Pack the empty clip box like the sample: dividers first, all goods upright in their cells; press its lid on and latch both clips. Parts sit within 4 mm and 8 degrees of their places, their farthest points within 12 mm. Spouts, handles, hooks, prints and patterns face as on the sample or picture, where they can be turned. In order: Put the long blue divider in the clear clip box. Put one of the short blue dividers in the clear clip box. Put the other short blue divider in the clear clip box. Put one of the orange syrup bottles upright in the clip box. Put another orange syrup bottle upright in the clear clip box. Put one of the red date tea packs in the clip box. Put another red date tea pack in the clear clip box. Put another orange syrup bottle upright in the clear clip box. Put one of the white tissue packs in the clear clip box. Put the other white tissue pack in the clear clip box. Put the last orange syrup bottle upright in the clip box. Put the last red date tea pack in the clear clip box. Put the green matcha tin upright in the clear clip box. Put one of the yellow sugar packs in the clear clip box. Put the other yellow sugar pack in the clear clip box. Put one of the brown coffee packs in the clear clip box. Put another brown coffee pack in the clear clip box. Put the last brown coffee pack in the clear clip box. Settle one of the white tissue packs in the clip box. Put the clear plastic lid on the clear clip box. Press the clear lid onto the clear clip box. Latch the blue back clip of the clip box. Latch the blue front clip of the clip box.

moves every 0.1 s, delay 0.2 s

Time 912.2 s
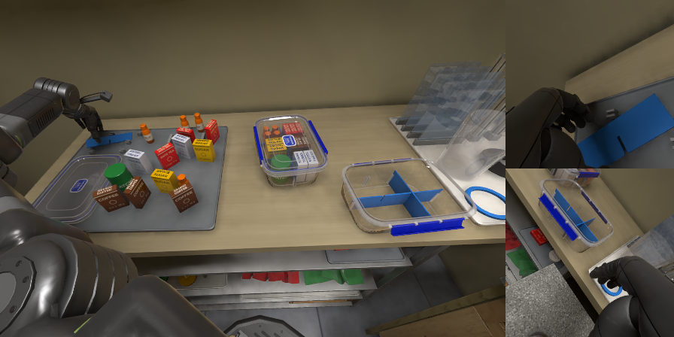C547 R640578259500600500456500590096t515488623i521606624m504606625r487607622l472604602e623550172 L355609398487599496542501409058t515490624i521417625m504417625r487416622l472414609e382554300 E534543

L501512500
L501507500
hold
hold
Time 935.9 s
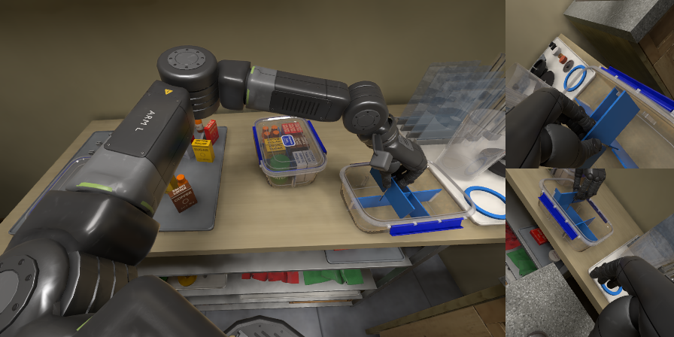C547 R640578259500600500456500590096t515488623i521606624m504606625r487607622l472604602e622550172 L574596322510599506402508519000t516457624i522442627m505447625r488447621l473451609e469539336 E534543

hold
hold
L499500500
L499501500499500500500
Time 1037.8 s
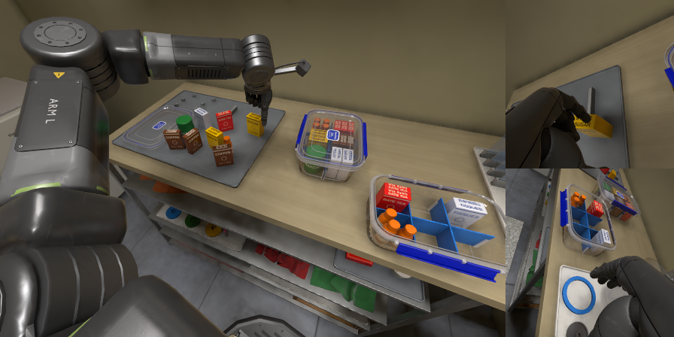C547 R656578248500600500434500575096t515488623i521606624m504606625r487607622l472604602e624549179 L497587389500600501506501400041t515491625i515414626m506457574r490460566l479461560e425528331 E534543

L436501532499473500500
L435501533500472500500
L436501532500473501500
L439502530500474501500e503505503
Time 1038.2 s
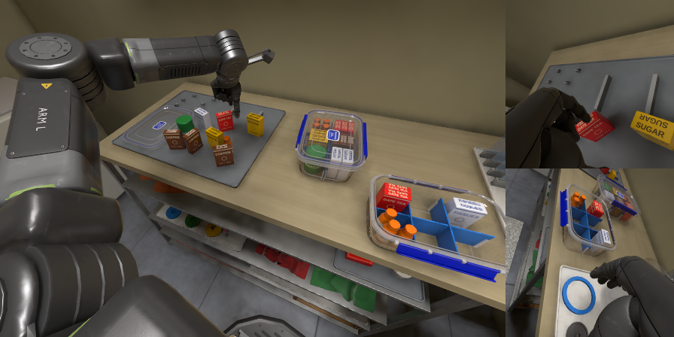C547 R657578248500600500434500575096t515488623i521606624m504606625r487607622l472604602e624549179 L473588402501600500541500409041t515491625i515414626m506457574r490460566l479461560e420532330 E534543

L447507526500477500500e506504504
L458512521500482500500e506508504
L474516512500489500500e504513505
L488516505e501513503
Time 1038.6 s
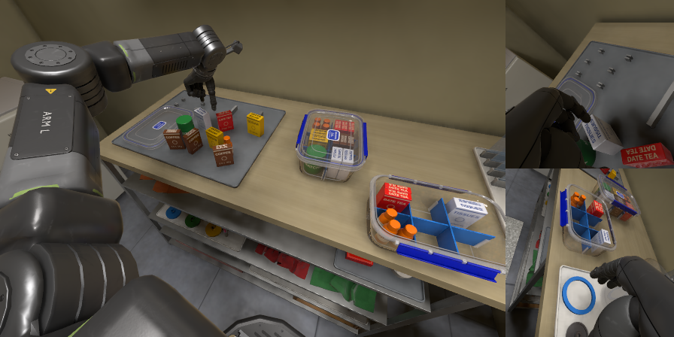C547 R657578248500600500434500575096t515488623i521606624m504606625r487607622l472604602e625549179 L452590413501600500568499427041t515491625i515414626m506457574r490460566l479461560e421535331 E534543

L497511500e500508502
Le500503501
hold
hold
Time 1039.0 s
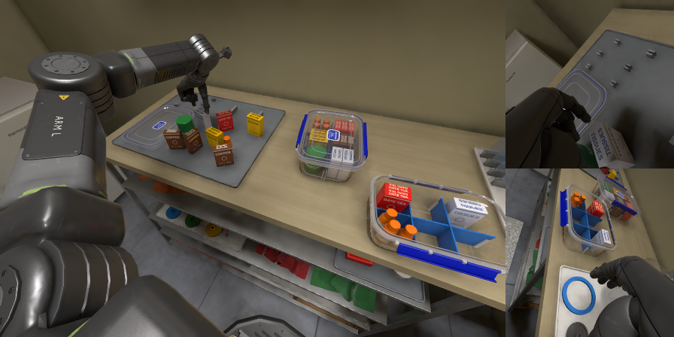C547 R656577248500600500434500575096t515488623i521606624m504606625r487607622l472604602e625549179 L447595415501600500573499432041t515491625i515414626m506457574r490460566l479461560e421538332 E534543

hold
hold
L500499500
L501499500
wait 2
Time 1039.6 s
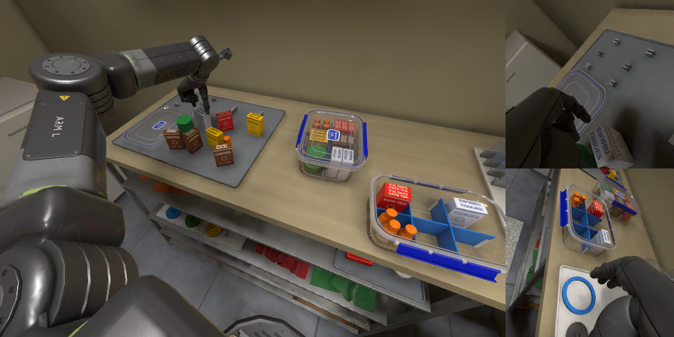C547 R656578248500600500434500575096t515488623i521606624m504606625r487607622l472604602e625549179 L447595415500600500573500432041t515491625i515414626m506457574r490460566l479461560e421538332 E534543

hold
L499504499
L498508499
L498511499
L499510499
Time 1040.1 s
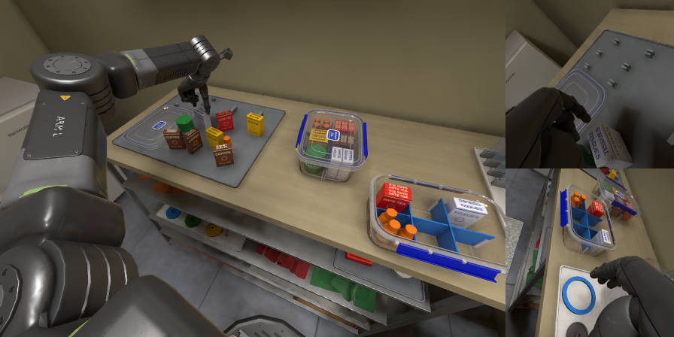C547 R656578248500600500434500575096t515488623i521606624m504606625r487607622l472604602e624549179 L447596415500600500573500432041t515491625i515414626m506457574r490460566l479461560e421538332 E534543

L499507499
hold
hold
hold
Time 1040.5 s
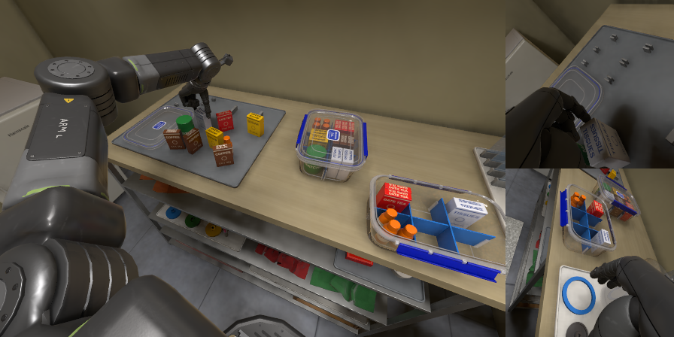C547 R656578248500600500434500575096t515488623i521606624m504606625r487607622l472604602e624549179 L447600415500600500573500432041t515491625i515414626m506457574r490460566l479461560e421540332 E534543

Lt501495500
Lt502488500
hold
hold
Lt500494499
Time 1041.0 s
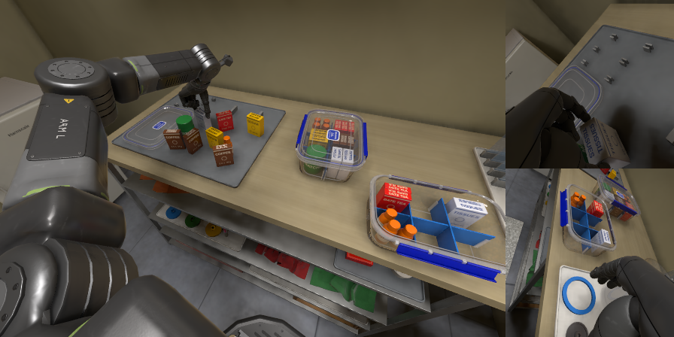C547 R656578248500600500434500575096t515488623i521606624m504606625r487607622l472604602e624549179 L447600415500600500573500432033t516483625i515414626m506457574r490460566l479461560e421540332 E534543

Lt499496499
Li500502500
Lt499498500i500503500
hold
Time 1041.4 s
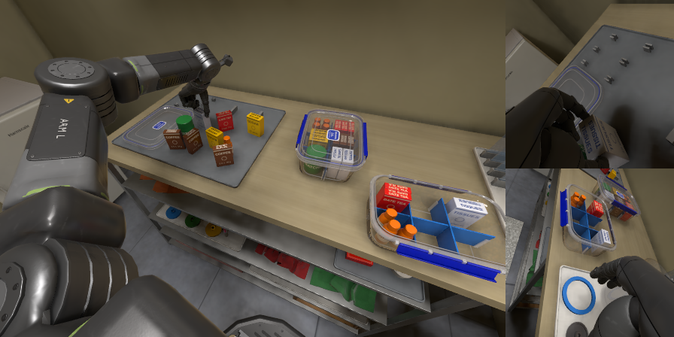C547 R656578248500600500434500575096t515488623i521606624m504606625r487607622l472604602e624549179 L447600415500600500573500432031t516480625i515412625m506457574r490460566l479461560e421540332 E534543

Lt500498500
hold
hold
L500492499
L500483499
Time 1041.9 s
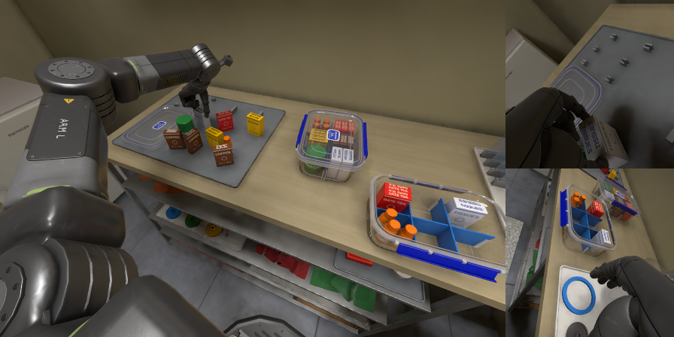C547 R656578248500600500434500575096t515488623i521606624m504606625r487607622l472604602e624549179 L447600415500600500573500432031t515481625i515413625m506457574r490460566l479461560e421540332 E534543

L500470500
L499459499
L500451499
L503450496500501501500e503480496
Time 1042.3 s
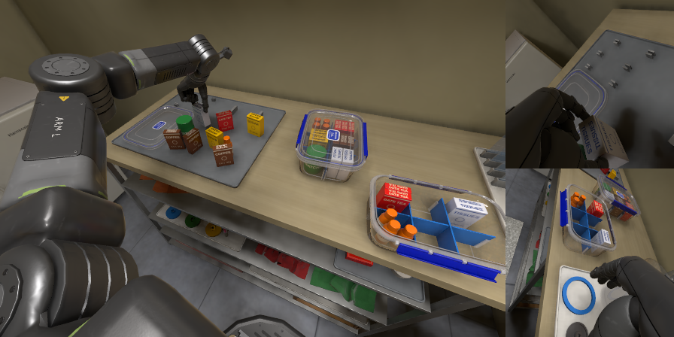C547 R656578248500600500434500575096t515488623i521606624m504606625r487607622l472604602e625549179 L447591415501600500573500432031t515481625i515413625m506457574r490460566l479461560e421537332 E534543

L517457487500508501500
L533469476500516501500
L548483465500523500500
L555491460500527500500e490495494
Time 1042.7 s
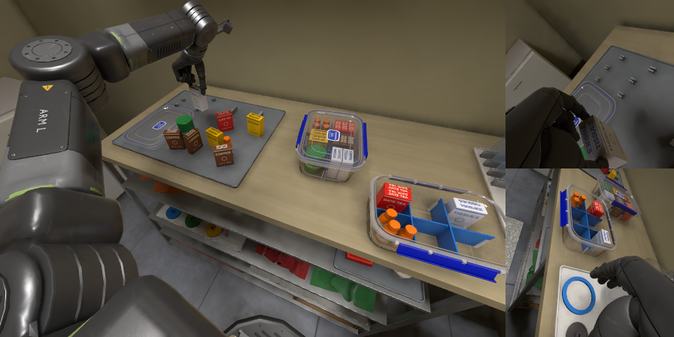C547 R656578248500600500434500575096t515488623i521606624m504606625r487607622l472604602e624549179 L453575411500600500566500425031t515481625i515413625m506457574r490460566l479461560e420531330 E534543

L559496457500529500500e493495495
L559498457500529499500e498496498
L560499458499529499500e502497500
L560498458499529499500e508495502
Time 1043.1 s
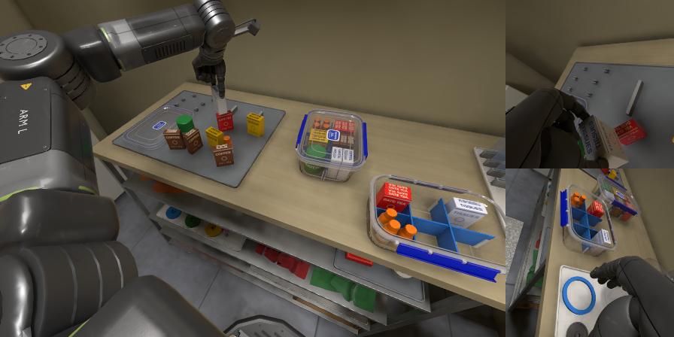C547 R657578248500600500434500575096t515488623i521606624m504606625r487607622l472604602e625549179 L474573396499600501536501407031t515481625i515413625m506457574r490460566l479461560e417529328 E534543

L560499457499529500500e514493504
L559498457500529500500e514493504
L559498458500529500500e518492505
L559499458499529499500e522493506
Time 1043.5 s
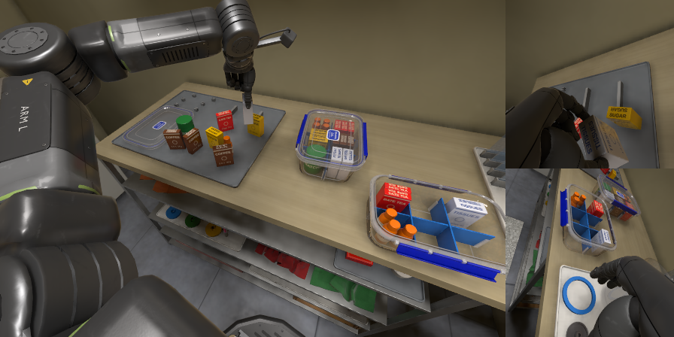C547 R656578248500600500434500575096t515488623i521606624m504606625r487607622l472604602e624549179 L497573380499600501499501400031t515481625i515413625m506457574r490460566l479461560e421527329 E534543

L559499458499528499500e527494507
L558499458499529499500e530495507
L558498458500529499500e532494506
L557499458500529500500e534496506
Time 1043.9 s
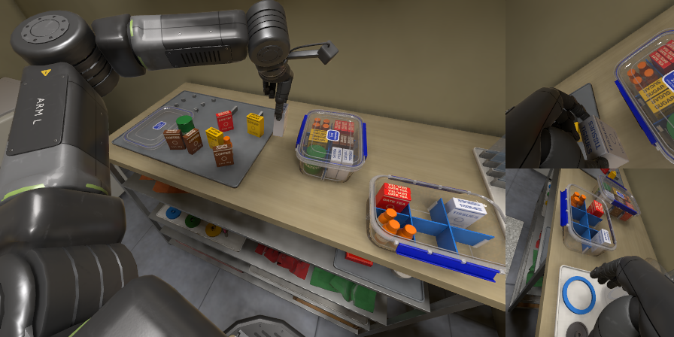C547 R657578248500600500434500575096t515488623i521606624m504606625r487607622l472604602e624549179 L520573364499600500462500407031t515481625i515413625m506457574r490460566l479461560e431524332 E534543

L558499458500528500500e538496505
L559500458499528499500e542497504
L558500459499528499500
L558500458500529499500
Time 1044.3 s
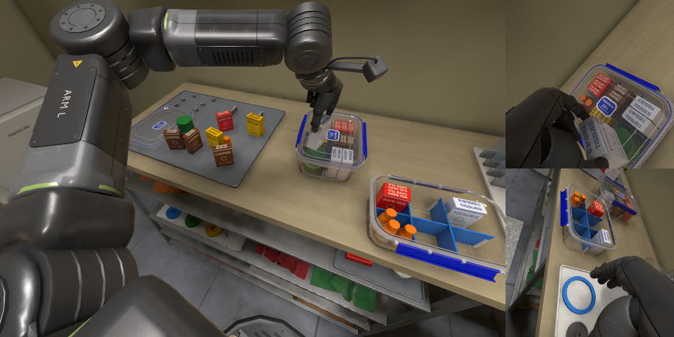C547 R656578248500600500434500575096t515488623i521606624m504606625r487607622l472604602e624549179 L542573348499600500431500428031t515481625i515413625m506457574r490460566l479461560e445522334 E534543

L557500458500529499500
L558500458500529499500e551505496
L559500458500529499500
L559500458500529499500
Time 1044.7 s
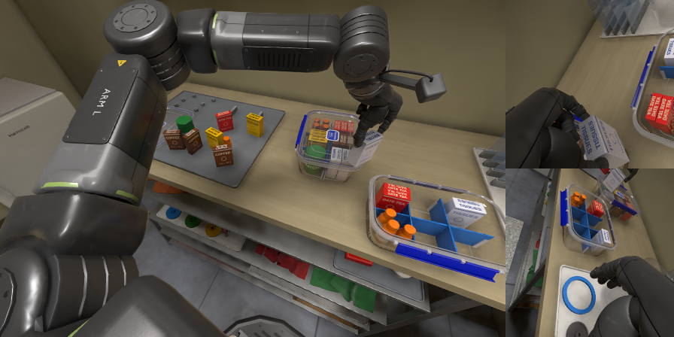C547 R656578248500600500434500575096t515488623i521606624m504606625r487607622l472604602e624549179 L564573333499600500409499458031t515481625i515413625m506457574r490460566l479461560e463524333 E534543

L559500458500529499500
L558500459500528499500e560517481
L557501459500528500500e561518474
L553501461500527499500e562518469
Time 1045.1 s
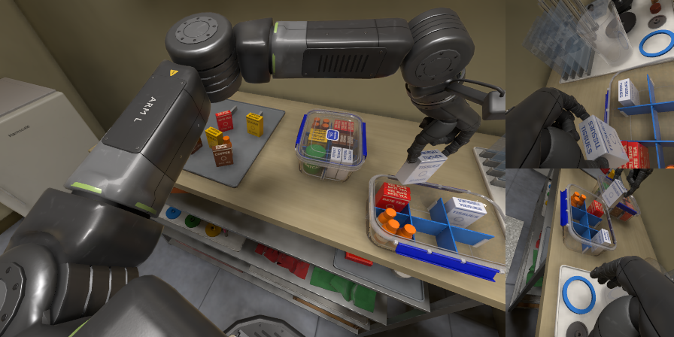C547 R656578248500600500434500575096t515488623i521606624m504606625r487607622l472604602e624549179 L586574317499600500400499495031t515481625i515413625m506457574r490460566l479461560e485529328 E534543

L546507466500523499500e554521468
L536513473500518499500
L521516484500511499500
L507517493
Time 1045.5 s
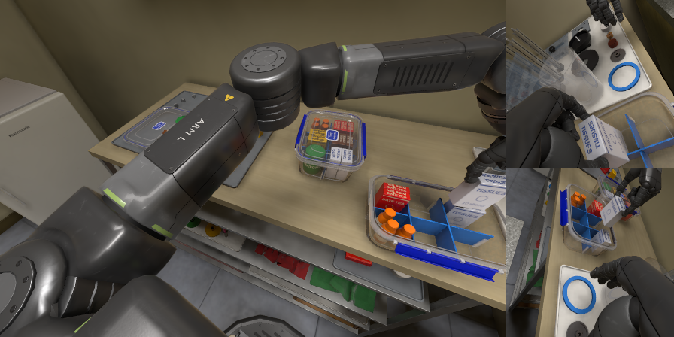C547 R656578248500600500434500575096t515488623i521606624m504606625r487607622l472604602e623549180 L605576304499600500403499525031t515481625i515413625m506457574r490460566l479461560e504537317 E534543

L499510500
hold
hold
hold
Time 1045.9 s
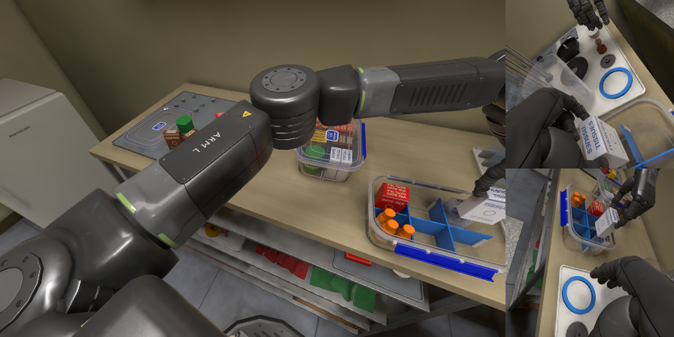C547 R656578248500600500434500575096t515488623i521606624m504606625r487607622l472604602e624549179 L607581302500600500404500530031t515481625i515413625m506457574r490460566l479461560e507540316 E534543

hold
hold
hold
L497498500
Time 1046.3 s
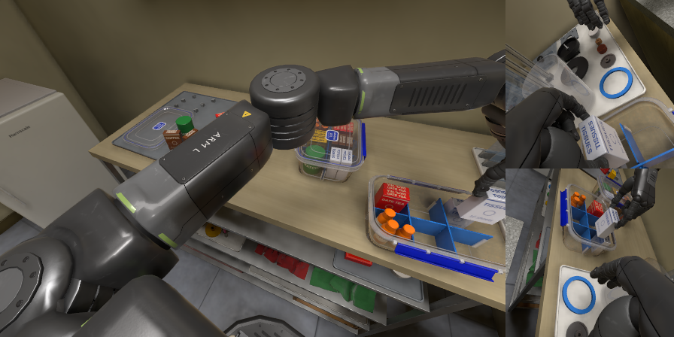C547 R656578248500600500434500575096t515488623i521606624m504606625r487607622l472604602e624550180 L607581302500600500404500529031t515481625i515413625m506457574r490460566l479461560e507540316 E534543

hold
hold
hold
L499500500500501499500
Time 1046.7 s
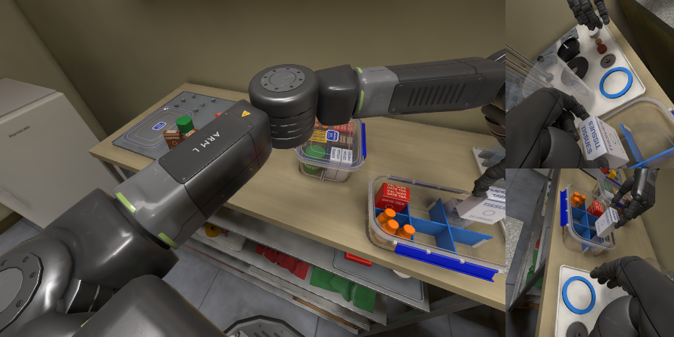C547 R656578248500600500434500575096t515488623i521606624m504606625r487607622l472604602e624550179 L607581302500600500404500530031t515481625i515413625m506457574r490460566l479461560e507540316 E534543

L500501501499502499500
L500503501499502498500
L500504501499502498500
L499509500
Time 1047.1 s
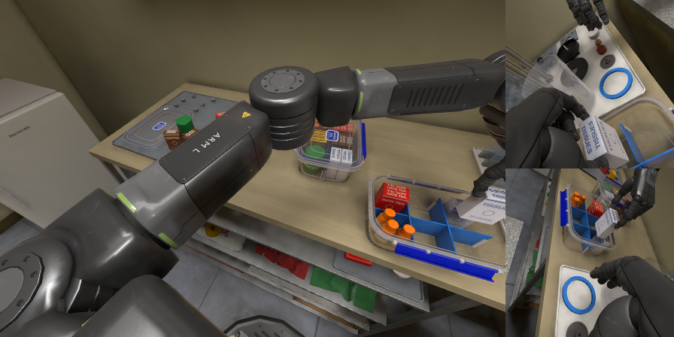C547 R656578248500600500434500575096t515488623i521606624m504606625r487607622l472604602e624550180 L607582303501600499405501531031t515481625i515413625m506457574r490460566l479461560e507541316 E534543

L499515500
L499523500
L499528500
L499531500e502515500
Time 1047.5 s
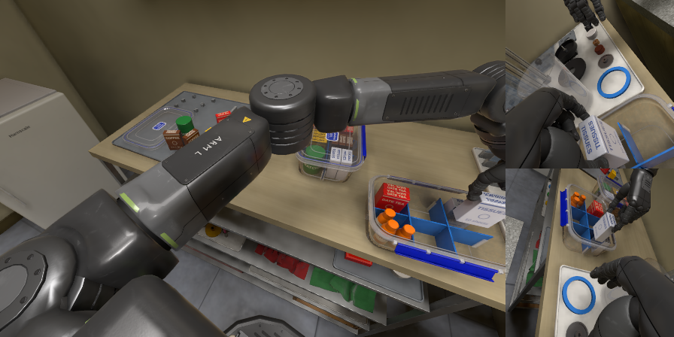C547 R656578248500600500434500575096t515488623i521606624m504606625r487607622l472604602e624550180 L608587303502600499405502532031t515481625i515413625m506457574r490460566l479461560e507545317 E534543

L499530501e502514499
L499524501
L498516500
L498509499
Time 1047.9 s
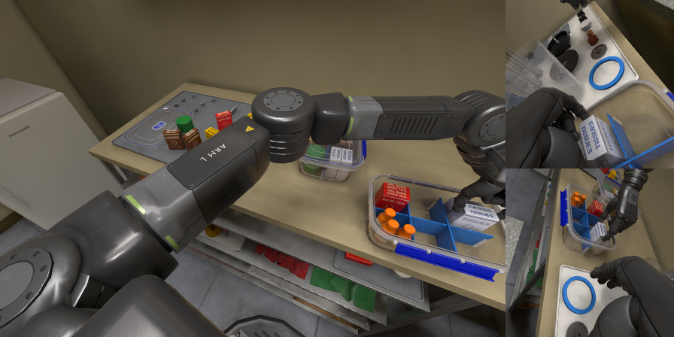C547 R656578248500600500434500575096t515488623i521606624m504606625r487607622l472604602e624549179 L608599303502600499405502532031t515481625i515413625m506457574r490460566l479461560e507551317 E534543

hold
hold
hold
L499499500t500498500i500502500
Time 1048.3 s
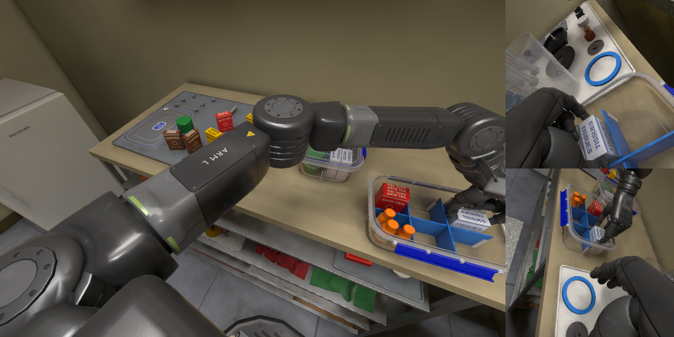C547 R656578248500600500434500575096t515488623i521606624m504606625r487607622l472604602e624550179 L608602303502600499405502532031t515481625i515413625m506457574r490460566l479461560e507552317 E534543

Lt500499500i500501500
Lt500501500i500499500
Lt500501500i500498500
Lt500502500i500498500
L498497500t500503500i500497500
L498491500t500506500i500497500
L498483500t500509500i500499500
L498471499i500502500
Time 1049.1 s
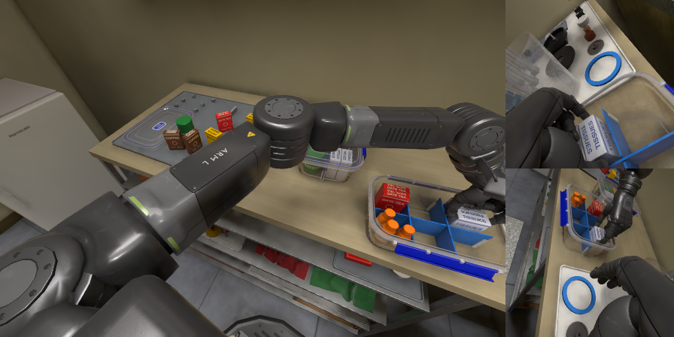C547 R656578248500600500434500575096t515488623i521606624m504606625r487607622l472604602e624550179 L608601303502600499405502532036t515484625i515410625m506457574r490460566l479461560e507552317 E534543

L495461501i500504500
L484457507500498500500t500502499i500504500e487474509
L470461515500495500500
L453475524500492501500
